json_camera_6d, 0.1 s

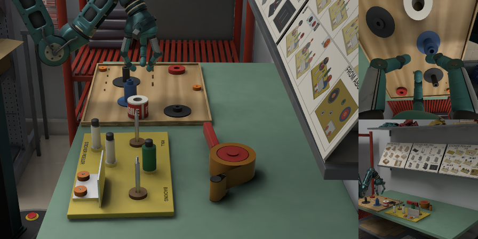R -109 -159 1606, -1 90 43, -84 -24 49, 36, tips 0 -26 152, 22 13 152, -23 13 152. Base. Camera 688, 1 -90 -44
{"arm": {"position": [-0.109, -0.159, 1.606], "rotation": [-0.549, 0.360, -0.755, -0.836, -0.244, 0.491], "gripper": 0.036, "thumb": [0.000, -0.026, 0.152], "index": [0.022, 0.013, 0.152], "middle": [-0.023, 0.013, 0.152]}, "base": [0.000, 0.000, 0.000]}

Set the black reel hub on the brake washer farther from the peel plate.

{"arm": {"position": [-0.125, -0.178, 1.656], "rotation": [-0.466, 0.392, -0.793, -0.885, -0.213, 0.415], "gripper": 0.036, "thumb": [0.000, -0.026, 0.152], "index": [0.023, 0.013, 0.152], "middle": [-0.023, 0.013, 0.152]}, "base": [0.000, 0.000, 0.000]}
